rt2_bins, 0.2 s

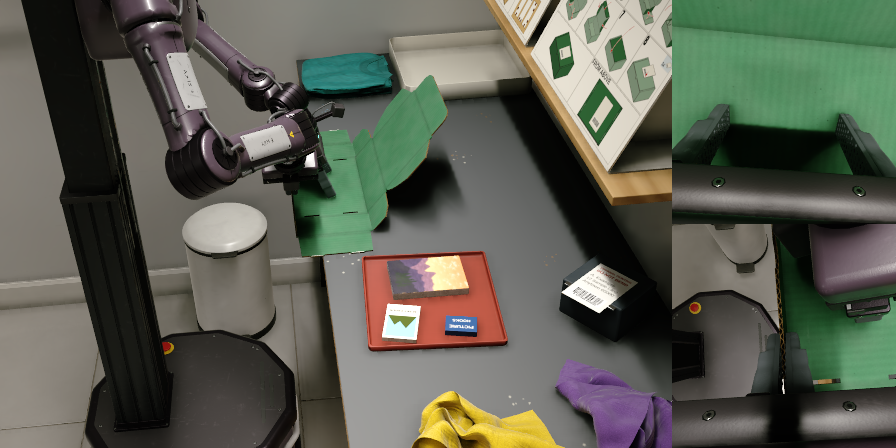R 287 -9 853, 0 51 -86, 100 1 1, 3. L 368 70 817, 35 0 -94, 1 -100 0, 90. Base. Camera 276 -1600 1870, 5 82 -57, 100 -9 -4

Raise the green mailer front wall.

0 128 128 128 128 128 128 254 128 128 128 128 128 128 46 128 128 128
